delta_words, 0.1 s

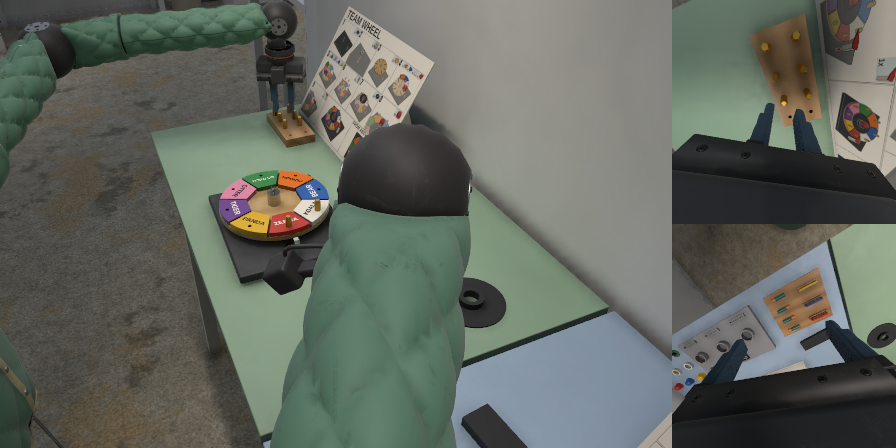R 43 419 316, 0 100 0, -15 0 99, 110. L -134 624 1313, 0 100 0, 99 0 -12, 28. Base. Camera 706, 0 60 80, 100 1 0

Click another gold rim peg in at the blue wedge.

R right 0 tipaway 0 L down 4 away 3 tipaway 0
